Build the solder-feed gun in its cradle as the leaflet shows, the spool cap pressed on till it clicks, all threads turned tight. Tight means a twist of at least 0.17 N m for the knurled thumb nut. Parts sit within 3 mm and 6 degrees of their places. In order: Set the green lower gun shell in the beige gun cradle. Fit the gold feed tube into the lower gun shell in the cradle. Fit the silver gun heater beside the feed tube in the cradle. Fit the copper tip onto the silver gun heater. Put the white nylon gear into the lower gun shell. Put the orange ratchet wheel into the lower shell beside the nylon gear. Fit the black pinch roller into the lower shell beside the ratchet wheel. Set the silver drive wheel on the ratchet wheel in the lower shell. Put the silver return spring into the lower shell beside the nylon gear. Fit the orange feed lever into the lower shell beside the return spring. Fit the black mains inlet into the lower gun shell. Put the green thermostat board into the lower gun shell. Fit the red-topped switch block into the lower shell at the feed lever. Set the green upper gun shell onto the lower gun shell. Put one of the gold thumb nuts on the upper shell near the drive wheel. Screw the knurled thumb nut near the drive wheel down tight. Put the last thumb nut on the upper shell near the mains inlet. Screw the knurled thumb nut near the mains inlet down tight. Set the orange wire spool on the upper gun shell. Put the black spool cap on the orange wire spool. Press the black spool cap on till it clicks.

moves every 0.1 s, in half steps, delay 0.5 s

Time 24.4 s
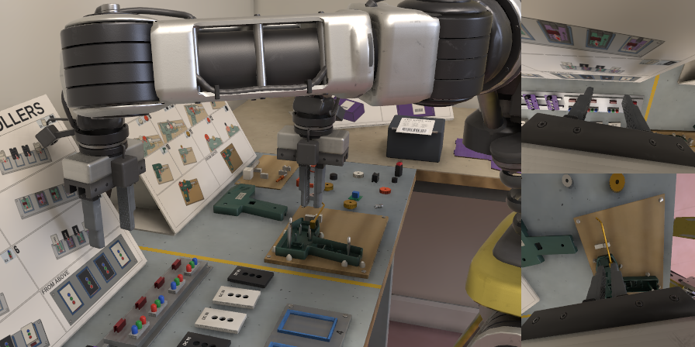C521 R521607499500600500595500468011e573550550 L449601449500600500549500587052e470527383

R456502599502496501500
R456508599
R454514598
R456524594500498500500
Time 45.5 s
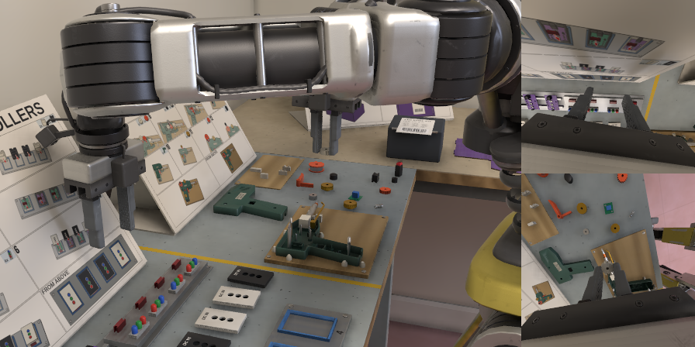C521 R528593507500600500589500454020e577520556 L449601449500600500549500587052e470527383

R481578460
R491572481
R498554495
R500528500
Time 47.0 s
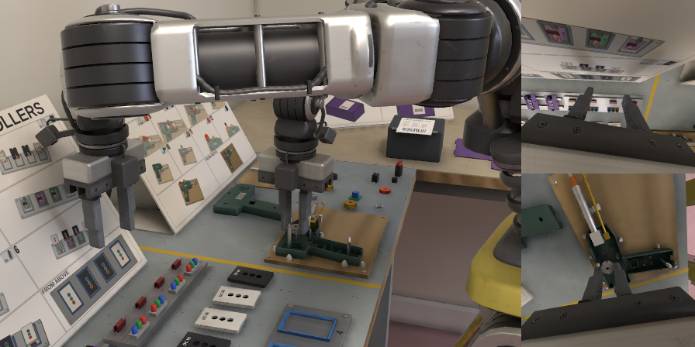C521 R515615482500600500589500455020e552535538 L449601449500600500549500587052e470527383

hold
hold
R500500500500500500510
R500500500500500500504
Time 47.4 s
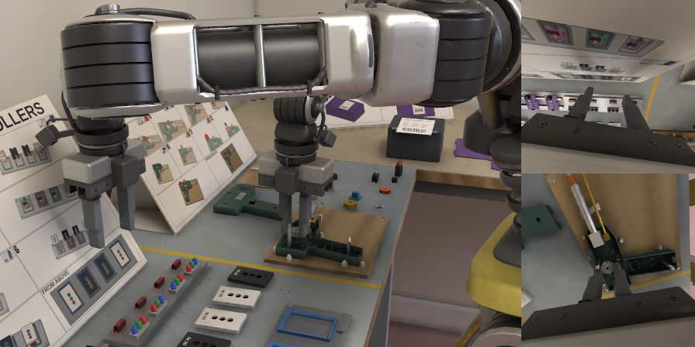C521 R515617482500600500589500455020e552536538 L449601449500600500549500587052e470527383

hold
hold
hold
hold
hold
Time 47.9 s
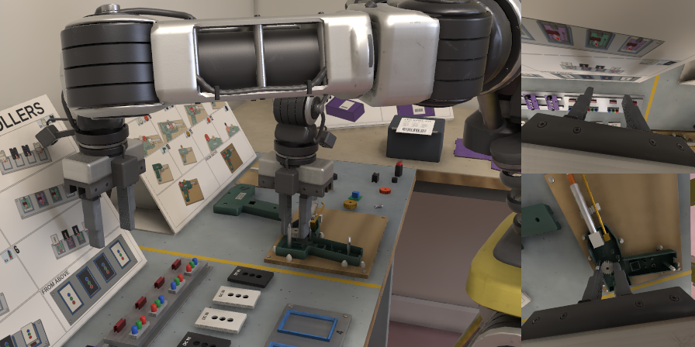C521 R515617482500600500589500455030e552536538 L449601449500600500549500587052e470527383

hold
hold
hold
R500472500
R502440501
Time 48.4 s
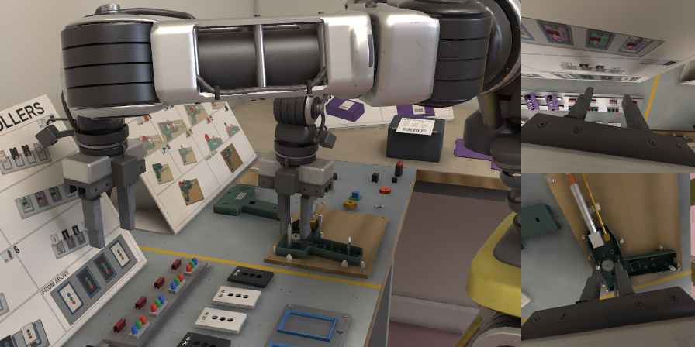C521 R515617482500600500589500455024e552536538 L449601449500600500549500587052e470527383

R505414504500502500500
R510402511500504500500
R522404528500504500500e535438534
R538414546500506500511e551444541
R551430561500506500500e571454551
R560446570501506498500
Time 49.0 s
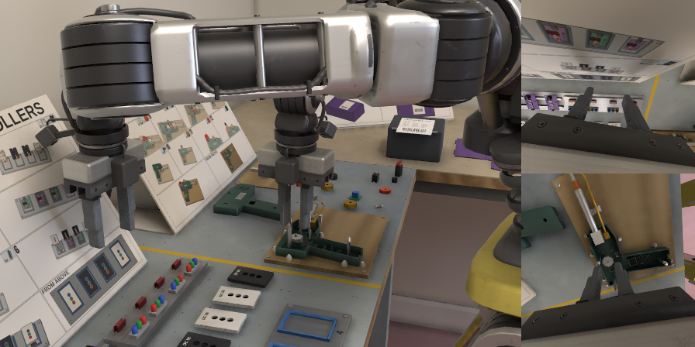C521 R516608482500600500589500454024e554529540 L449601449500600500549500587052e470527383

R564462576499506497500
R568478582499506497500
R569494583500506500500
R569506583500506500500
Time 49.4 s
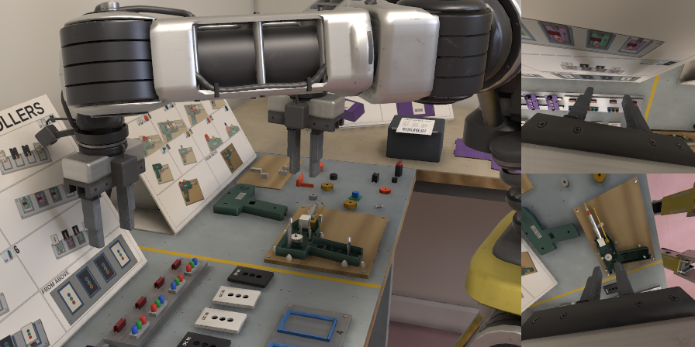C521 R522588489499600500587501451034e565517549 L449601449500600500549500587052e470527383

R568518582501506498500e614514520
R567532580501506498500
R562546575502506501500
R558560569501506498500
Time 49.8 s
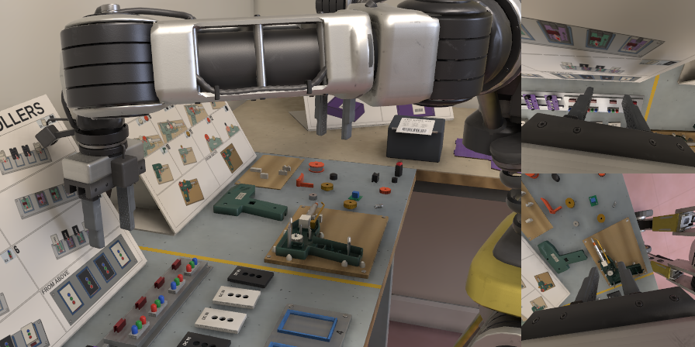C521 R536581507500600499585500447035e589516560 L449601449500600500549500587052e470527383

R550572559501506498500
R539584549500506500500
R528594535500506500500
R519596522503506499500
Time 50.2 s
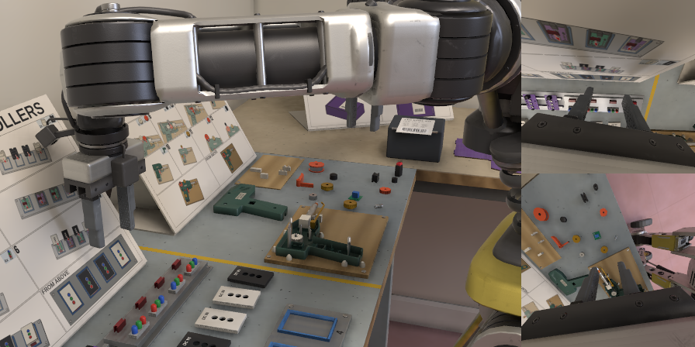C521 R551586525499600499582500443035e615521563 L449601449500600500549500587052e470527383

R508580510502504501500e483516503
R503556503
R500528500500502500500
hold
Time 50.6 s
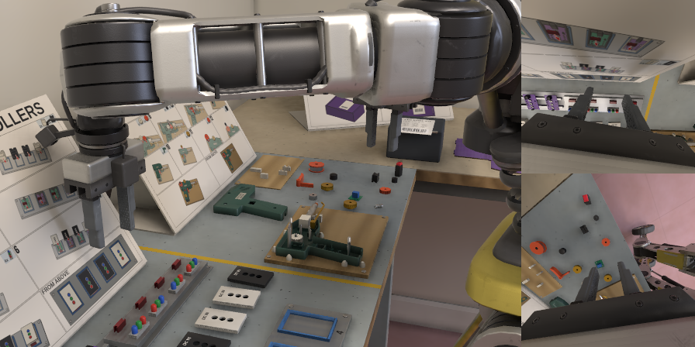C521 R562603537500600499579500439035e627528561 L449601449500600500549500587052e470527383

hold
hold
hold
R499506502
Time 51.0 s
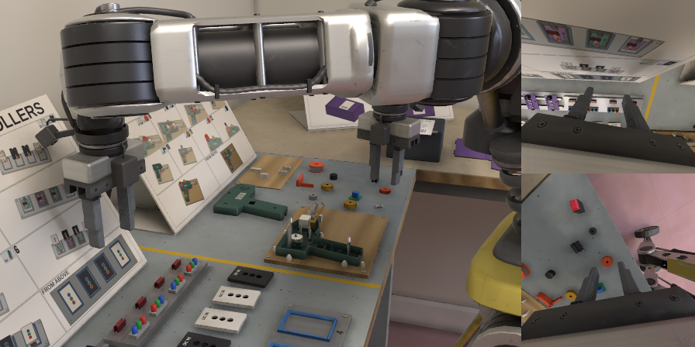C521 R563619539500600500578500437035e623531562 L449601449500600500549500587052e470527383

R500514504
R501516503
R500512500
R500506500
R500504500
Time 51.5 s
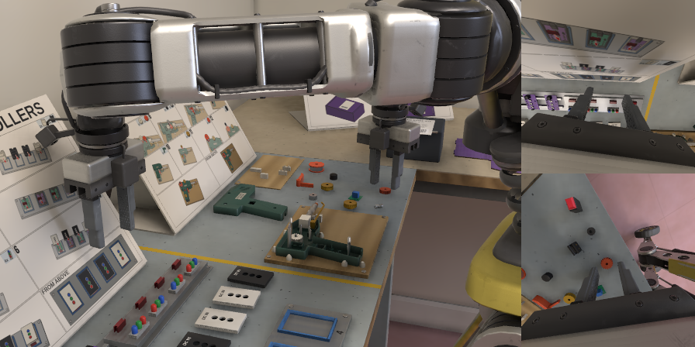C521 R563620539500600500578500437035e623531562 L449601449500600500549500587052e470527383

hold
R500500500500500500478
hold
hold
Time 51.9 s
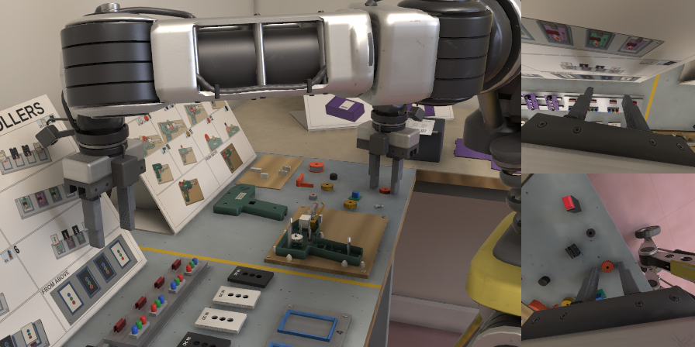C521 R563622539500600500578500437035e622532562 L449601449500600500549500587052e470527383

hold
R500500500502500501492
hold
hold
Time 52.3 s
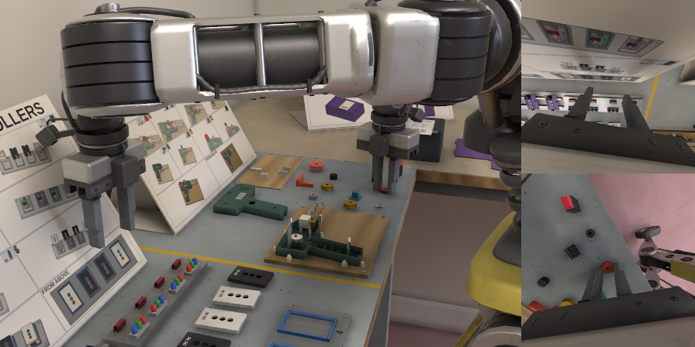C521 R563622539500600500578500437020e622532562 L449601449500600500549500587052e470527383

R500500500
hold
R498486499
R495462496500502500500
R481448478500506500500
R458450452498510499500
R439460432498514499500
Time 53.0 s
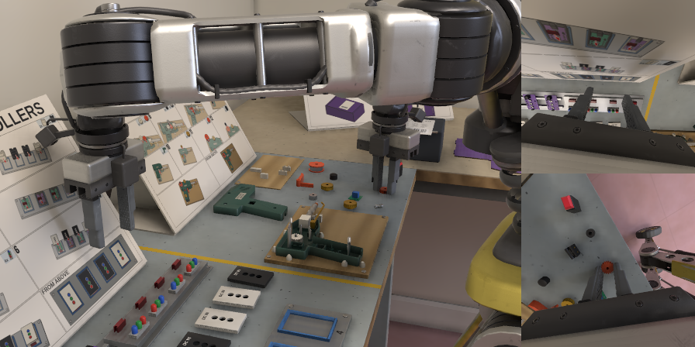C521 R563622539500600501578500437020e622532562 L449601449500600500549500587052e470527383

R432470424500516500500e394494506
R431480420500514500500
R430484419500514500500
R429488421500516500500
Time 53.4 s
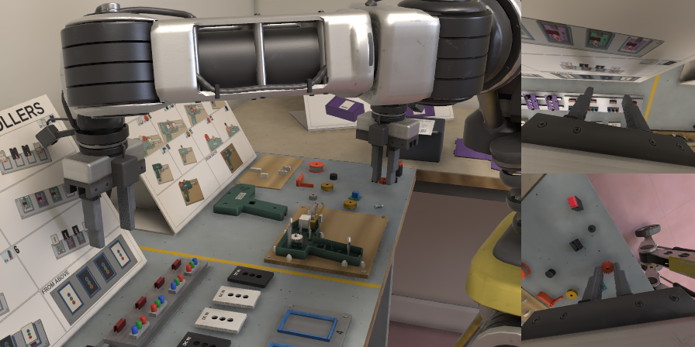C521 R560614536500600500576501434020e619530562 L449601449500600500549500587052e470527383

R429490421499516502500
R429492421499514502500e394506457
R429496421500514500500e399508451
R431502421500514500500e410512447
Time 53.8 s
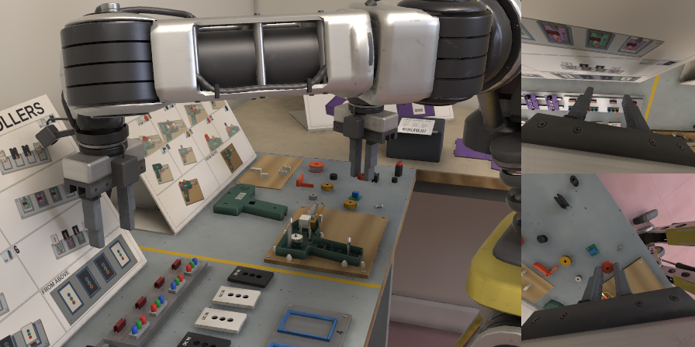C521 R545608519500600500568500427020e594530562 L449601449500600500549500587052e470527383

R435512426499514502500e421516443
R451524444499510502500
R479540475
R497538497
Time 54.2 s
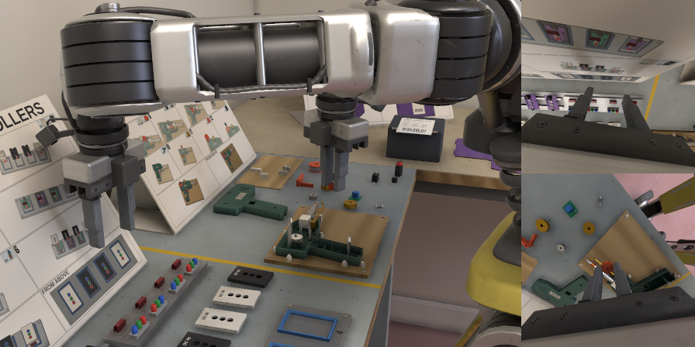C521 R529606501500600501559500419020e571532553 L449601449500600500549500587052e470527383

R501518503
hold
hold
hold
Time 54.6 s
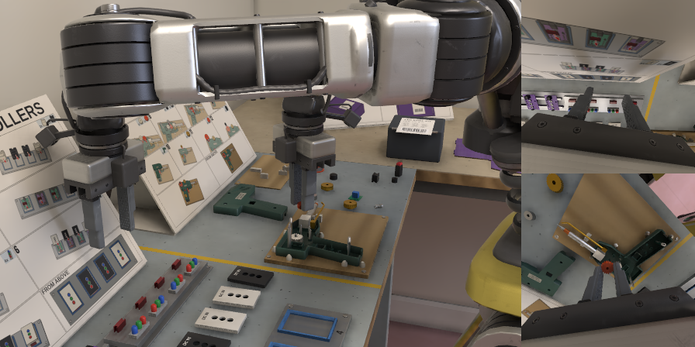C521 R517610487500600500552500414020e558537543 L449601449500600500549500587052e470527383

hold
R500502500
R499504502498502499500
R500510500
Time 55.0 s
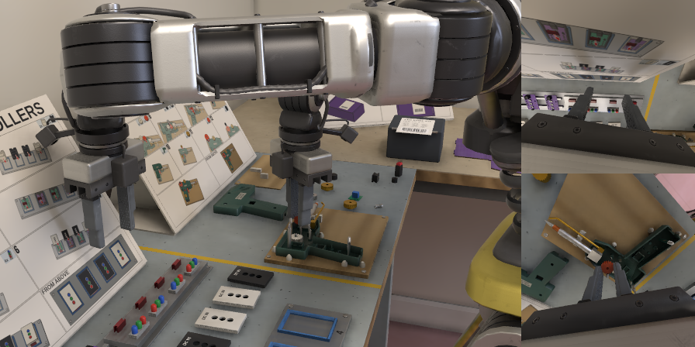C521 R517614487500600500552500414020e558538543 L449601449500600500549500587052e470527383

R500516500
R500518500
R500512500
R500506500
hold
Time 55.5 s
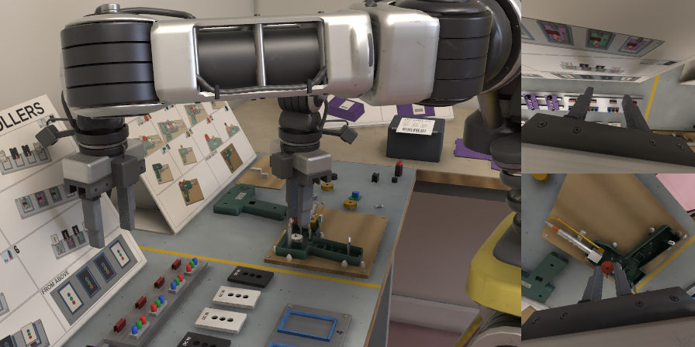C521 R517615487500600499551499414020e558539543 L449601449500600500549500587052e470527383

hold
hold
R498500499500500500510
R498500499500500500503
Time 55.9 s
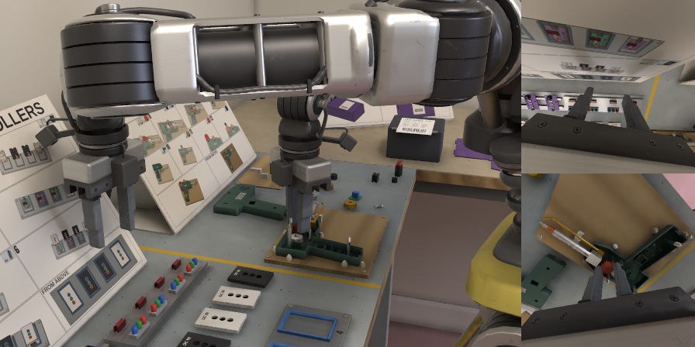C521 R517617487500600499551499414020e558540543 L449601449500600500549500587052e470527383

hold
hold
hold
hold
hold
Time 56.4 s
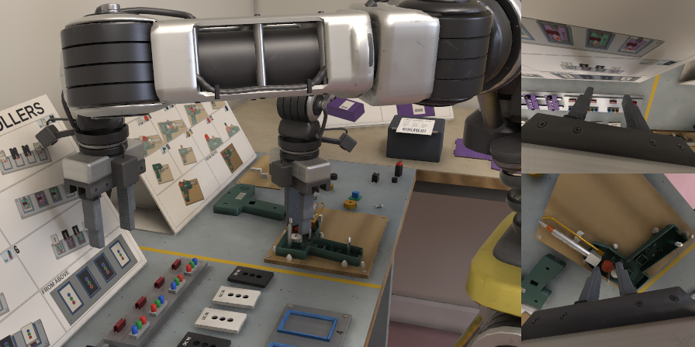C521 R517617488500600500551500414029e558540543 L449601449500600500549500587052e470527383

hold
R502470501
R505444504500498500500
R522444528500494500500
R545460554500488500500
R561478573500484500500
R569494580500482500503
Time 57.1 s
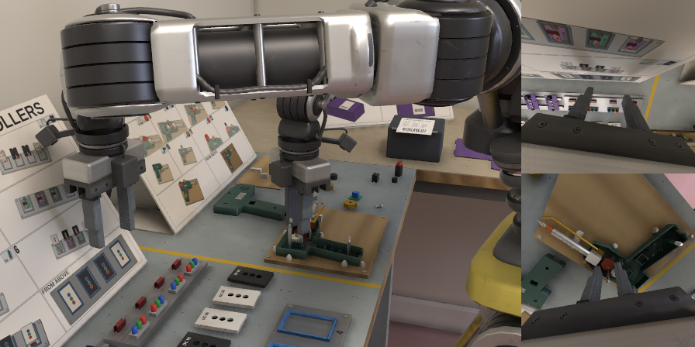C521 R517617487500600499551499414023e558539543 L449601449500600500549500587052e470527383

R569502585500482500500
R569504585501482498500e604480542
R571506584501480498500
R569508583500480500500
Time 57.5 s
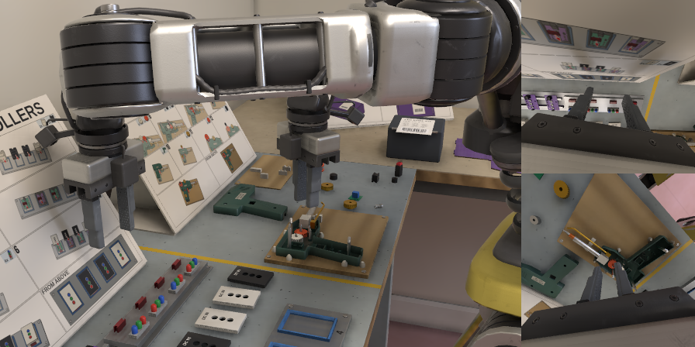C521 R524606495500600499557500417023e570533552 L449601449500600500549500587052e470527383

R569510583500482500500
R569510585503482499500
R570514586503482499500
R569518583500482500500
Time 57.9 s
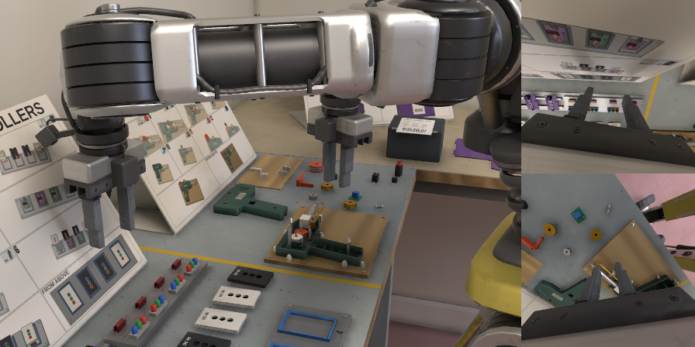C521 R539606514500600499568500426026e593529562 L449601449500600500549500587052e470527383

R567526580500480500500
R560532574501480498500
R542536552501484498500
R522538528500488500500
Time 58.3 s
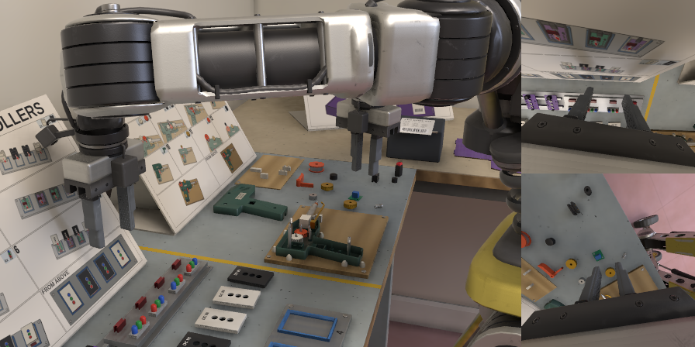C521 R555608533500600500577500437026e619529562 L449601449500600500549500587052e470527383

R510524511
hold
hold
hold
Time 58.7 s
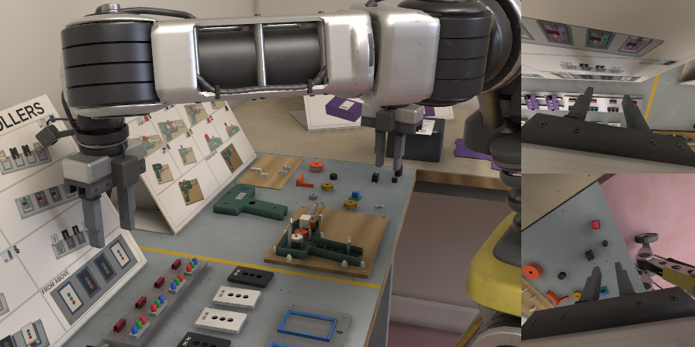C521 R569614549500600500585500448026e634530558 L449601449500600500549500587052e470527383

hold
hold
R499508502e489496504
R498516504503500499500
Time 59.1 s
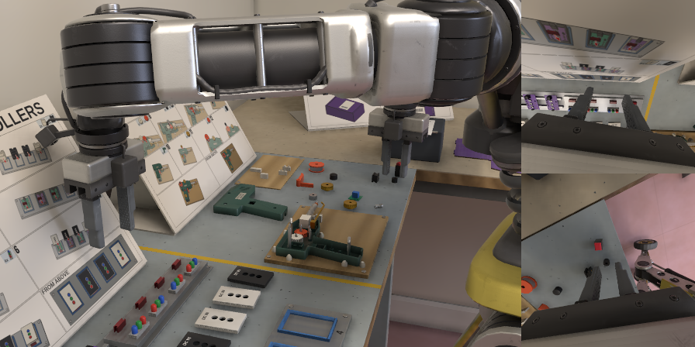C521 R571619552500600499587500451026e635530558 L449601449500600500549500587052e470527383

R498516504
R500512500
R502508501
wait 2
R500500500500500500481
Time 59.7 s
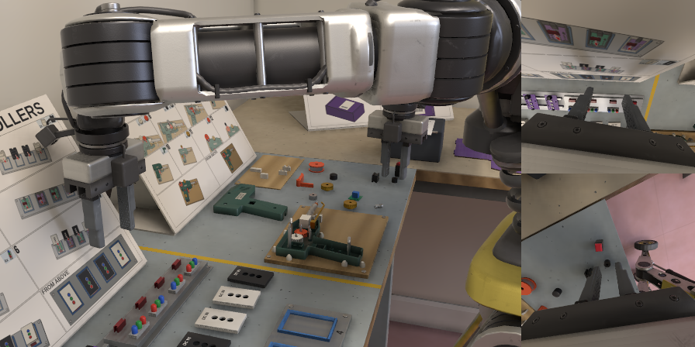C521 R571621552500600501587500451026e633530559 L449601449500600500549500587052e470527383

hold
hold
hold
hold
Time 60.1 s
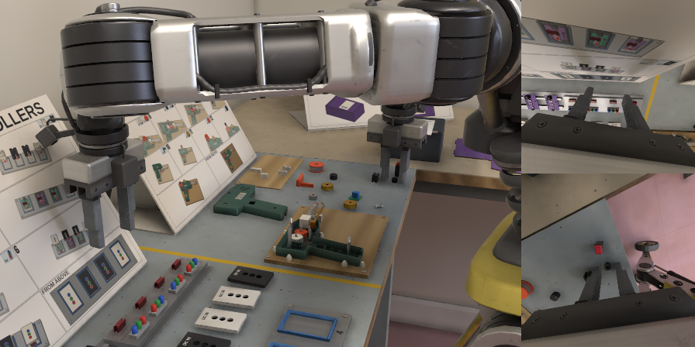C521 R571622552500600501587500451026e632530559 L449601449500600500549500587052e470527383

hold
R497476497500498500500
R492452490500494500500
R474450461500486500500
R452460433498480499500
R440470419500476500500
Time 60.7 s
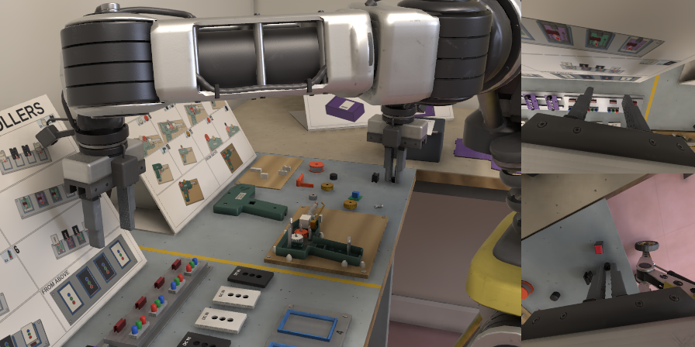C521 R571622552500600501587500451010e632530559 L449601449500600500549500587052e470527383

R440480415500476500500e409494520
R438486414498476499500e396492516
R438490416498476499500
R438492414499476502500
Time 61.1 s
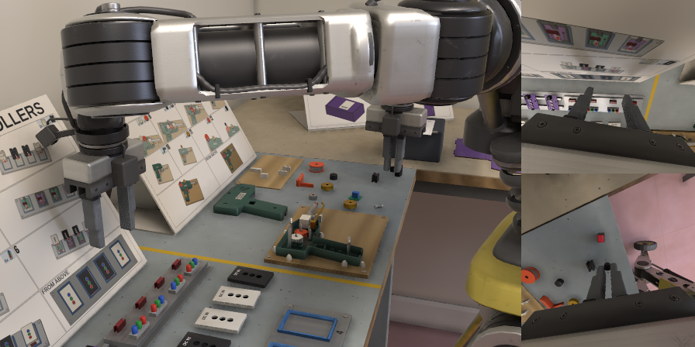C521 R567613546500600501591500458010e629529560 L449601449500600500549500587052e470527383

R438494414499476502500
R438496414500476500500
R438498414500476500500
R438500414497476501500e396508458
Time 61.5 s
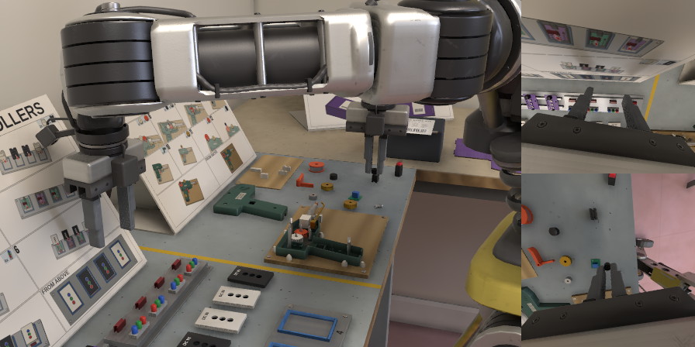C521 R553609528501600500597499476010e607528563 L449601449500600500549500587052e470527383

R440502415497474501500e400504449
R439504417499474502500e409512444
R445510424499478502500e422514444
R465522448500484500500e451520459
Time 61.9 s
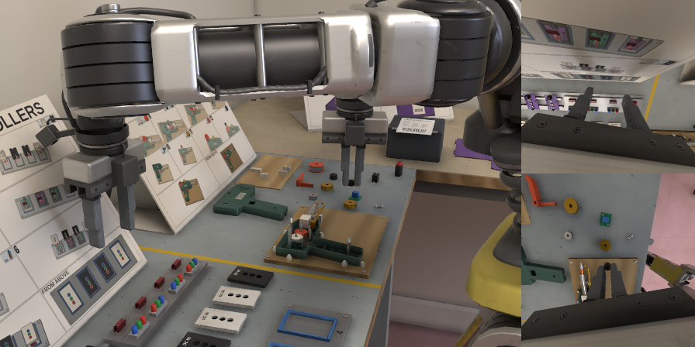C521 R539608509500600501600500494010e581530558 L449601449500600500549500587052e470527383

R482530476500492500500e477520478
R494522495499496502500
hold
hold
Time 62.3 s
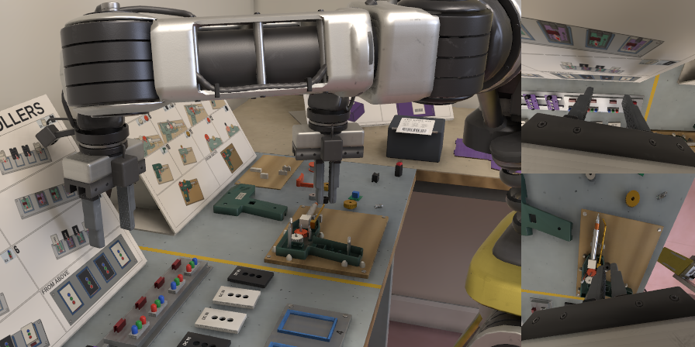C521 R526609490500600500599500513010e561532546 L449601449500600500549500587052e470527383

R500500500
hold
hold
hold
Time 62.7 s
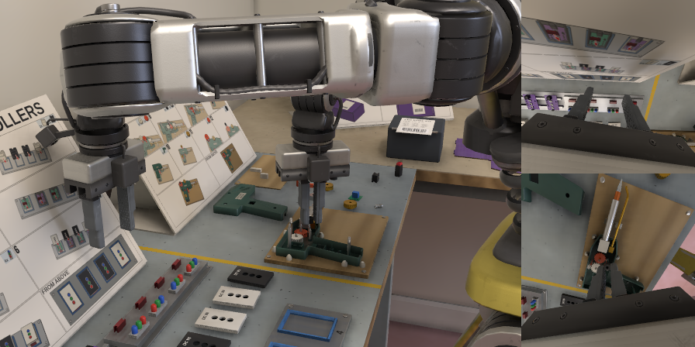C521 R522613485500600500598500519010e558535543 L449601449500600500549500587052e470527383

hold
R500504500501500498500
R500512500
R500516500
R500516500
R501514498
hold
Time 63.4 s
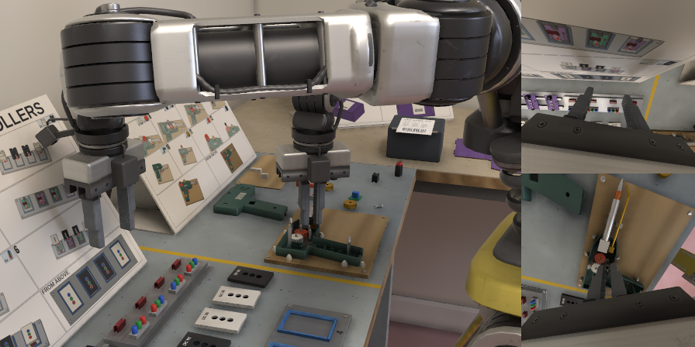C521 R522614485500600500598500519010e558536543 L449601449500600500549500587052e470527383

hold
hold
R501500498500500500510
R501500498500500500504
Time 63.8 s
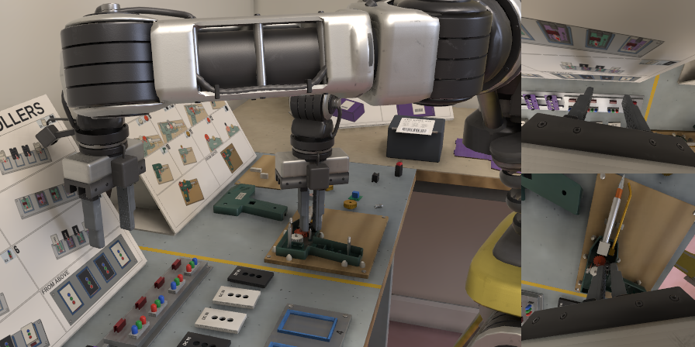C521 R522617485500600500598499519010e558537542 L449601449500600500549500587052e470527383

hold
hold
hold
hold
R500476504500502500500
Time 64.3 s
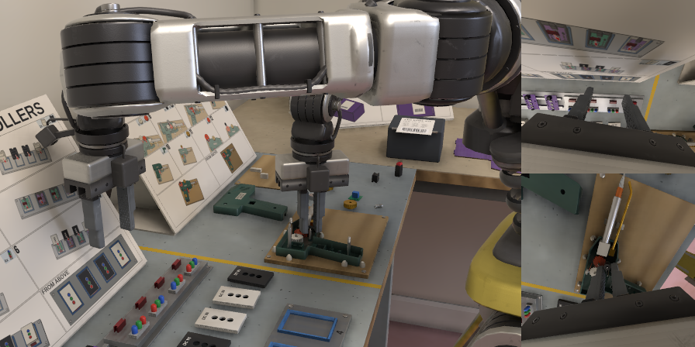C521 R522617485500600500598500519020e557538542 L449601449500600500549500587052e470527383

R500452513500508500500
R505456546500520500500
R509472581498530499516
R509486599500536500500
R510498602500536500500
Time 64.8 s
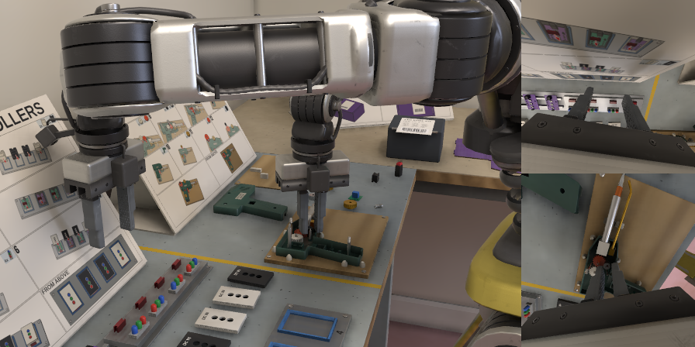C521 R522615485500600500598499519014e558536543 L449601449500600500549500587052e470527383

R510506602500536500500
R508512601500536500500
R508524596500536500500
R507534585502536501500
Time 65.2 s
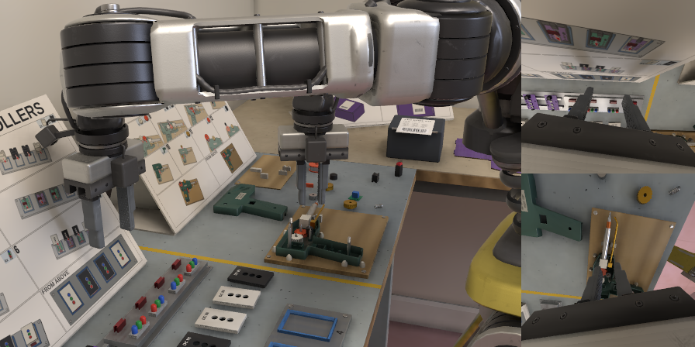C521 R524608500500600500600500498030e569532552 L449601449500600500549500587052e470527383

R505540555502530501500e522512506
R503540526500522500500e503514499
R500524509500512500500
R499508502
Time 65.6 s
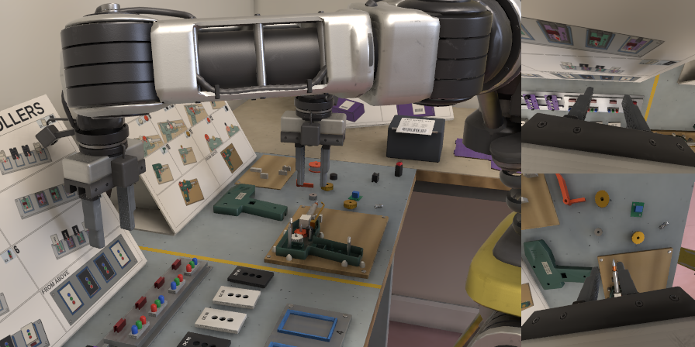C521 R526611522500600499596500471030e583532559 L449601449500600500549500587052e470527383

hold
hold
hold
R500506500
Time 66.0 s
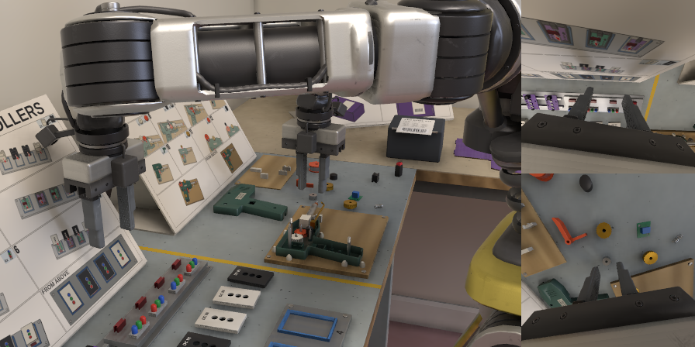C521 R527619530500600499589500454030e586535559 L449601449500600500549500587052e470527383

R502514501
R502516501
R499512502
R499506502
R500504500
R500502500500498500478
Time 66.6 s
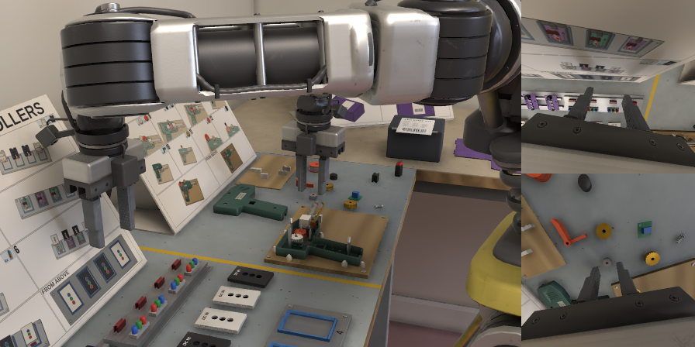C521 R526620530500600500589500454030e586536559 L449601449500600500549500587052e470527383

hold
hold
hold
hold
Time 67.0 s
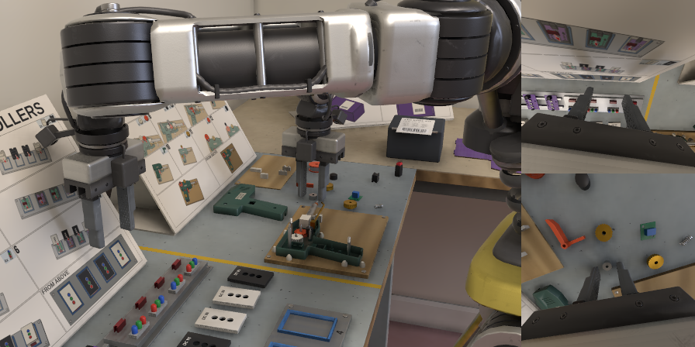C521 R527622531500600500589500455030e586537559 L449601449500600500549500587052e470527383

R500500500500500500504
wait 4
R499474497500504500500
R498448490500510500500
R492444461500522500500
R486454432501532498500
R481468414501536498500
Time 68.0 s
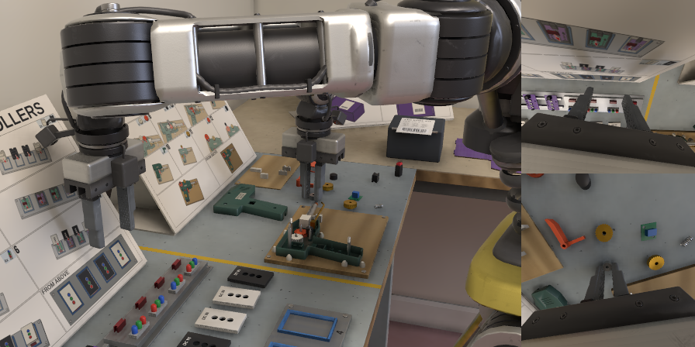C521 R527622531500600500589500455014e586537559 L449601449500600500549500587052e470527383

R478480406500538500500e436498472
R478490404500538500500e432502466
R478498406500538500500
R479506407499538502500
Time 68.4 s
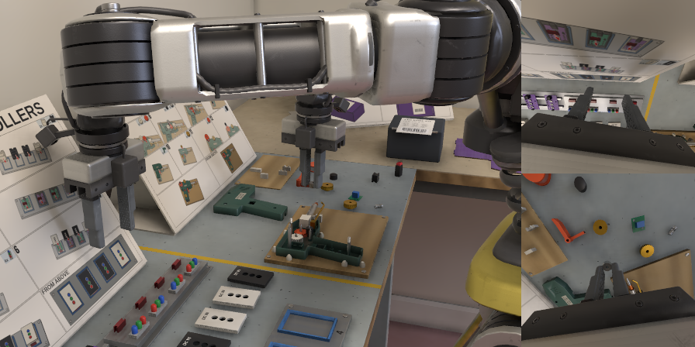C521 R525612525500600500583500445014e583533559 L449601449500600500549500587052e470527383

R481512414499538502500
R487520439498532499500
R492526465500524500500
R498518486500512500500
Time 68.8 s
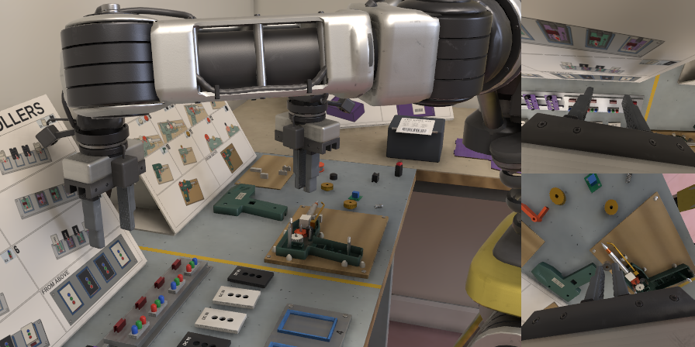C521 R521608504500600500564500424014e568534551 L449601449500600500549500587052e470527383

hold
hold
hold
hold
